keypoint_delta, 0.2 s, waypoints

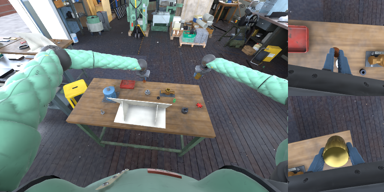R 505 611 779, 12 93 35, 99 -8 -11, 53. L 1 639 769, 11 93 36, 96 0 -28, 11. Head -3 49. Camera 1637, 0 76 65, 100 0 0

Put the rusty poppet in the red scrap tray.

R500499500510499499488501501 L451508515488499504507499497
